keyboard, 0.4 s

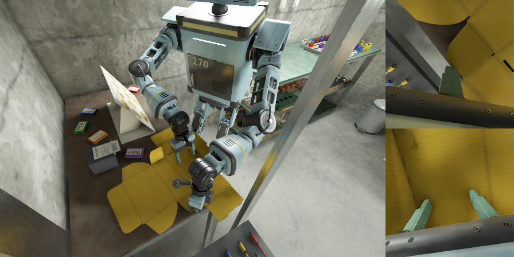R -20 702 531, 14 97 -18, -79 0 -62, 77. L 34 690 275, -3 99 -15, 36 15 92, 0. Base. Camera 719, 1 69 72, 100 -2 0

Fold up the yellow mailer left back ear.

L> a3 r13 w4
